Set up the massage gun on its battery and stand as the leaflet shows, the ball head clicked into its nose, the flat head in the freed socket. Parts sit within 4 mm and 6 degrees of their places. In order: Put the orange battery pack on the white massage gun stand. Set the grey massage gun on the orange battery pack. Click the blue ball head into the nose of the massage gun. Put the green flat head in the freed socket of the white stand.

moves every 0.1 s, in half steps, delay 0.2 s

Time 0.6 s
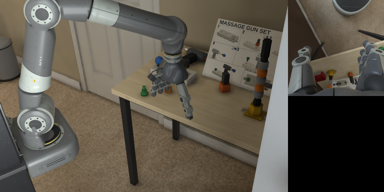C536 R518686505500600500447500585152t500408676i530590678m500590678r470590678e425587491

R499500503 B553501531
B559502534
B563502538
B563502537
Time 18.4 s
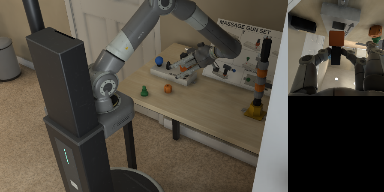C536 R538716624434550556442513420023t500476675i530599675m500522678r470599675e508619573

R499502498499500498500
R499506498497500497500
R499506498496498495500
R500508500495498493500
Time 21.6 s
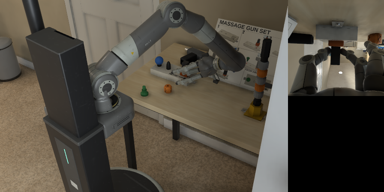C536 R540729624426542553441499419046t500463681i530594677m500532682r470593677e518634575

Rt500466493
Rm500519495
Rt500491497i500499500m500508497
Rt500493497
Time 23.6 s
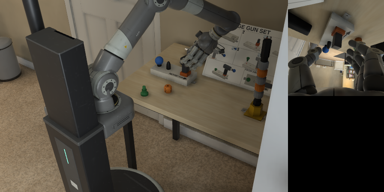C536 R542712626440579515486508401076t500445676i530546678m500545678r470546678e500617580

R480470550495470478500t500503500i500497500m500497500r500497500
R479478557495470478500t500505500i500499500m500499500r500499500
R481486567496470480500t500505500
R485496576497468482500t500501500
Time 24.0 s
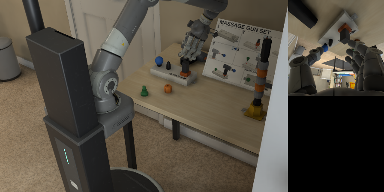C536 R538706636453588499510504401070t500450676i530543678m500543678r470543678e491614586

R495512583497468484500t500502500
R504526585500468485500t500502500
R519540579503468486500
R530552570503466488500
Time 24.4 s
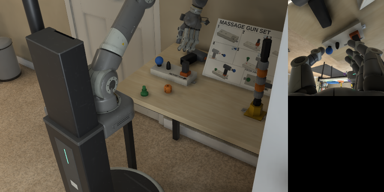C536 R537708654467593487535499406067t500453676i530543678m500543678r470543678e489623597

R539556559506468489500
R542554547508472492500
R540544531508478494500
R532534519507484497500
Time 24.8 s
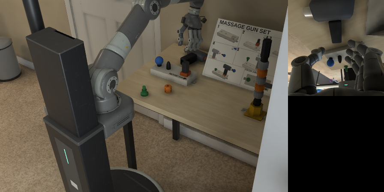C536 R544719668478596483556498417066t500454676i530543678m500543678r470543678e495642606

R521520508506490498500
hold
R503502501
hold
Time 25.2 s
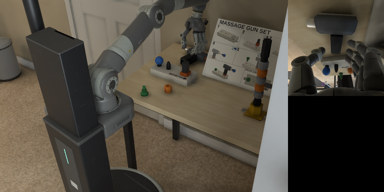C536 R549724670481597484563500423066t500454676i530543678m500543678r470543678e498648607

hold
R497516497
R493534494t500504500i500495500m500496500r500496500
R491544493t500512500i500488500m500488500r500488500
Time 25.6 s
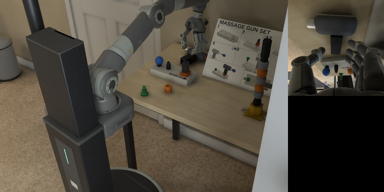C536 R549726670481597485563500422066t500454676i530543678m500543678r470543678e497648607

R492546492t500512500i500487500m500488500r500488500
R493540494t500512500i500487500m500487500r500487500
R496530495t500507500i500494500m500494500r500494500
R497516497t500502500i500500499m500495500r500494500
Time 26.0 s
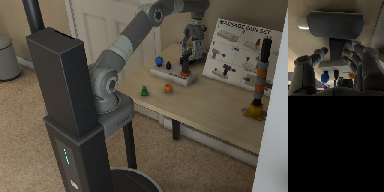C536 R547735669481597484563500422043t500465676i530531679m500531678r470531678e496647607

Rt500511497i500494498m500495498r500495498
Rt500522493i500488497m500490497r500490497
Rt500530488i500484495m500485495r500486495
Rt500529489
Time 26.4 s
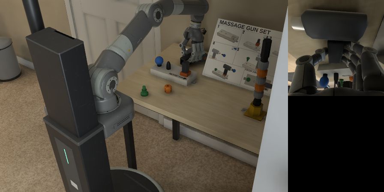C536 R547737668481597485563500422038t500467676i530529678m500529678r470528678e496647607

Rt500529489i500483496r500485496
Rm500485496
hold
R500498500
R500482500
R497462499503498501500
R493448494505492502500
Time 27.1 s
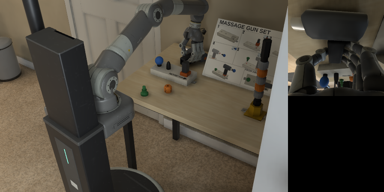C536 R547736668481597484563500422038t500467676i530529679m500529678r470528678e496646607

R491442489511486504500
R487432480518480505500
R483424470523476508500
R479422461526476509500
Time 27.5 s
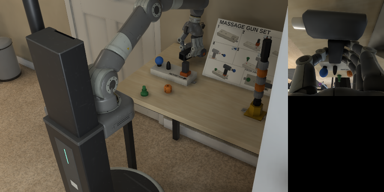C536 R544725666479597489571507430038t500467676i530529679m500529678r470528678e494634602

R481430456526476509500
R485436450527476508500
R486442443530476509500
R486450437530478509500
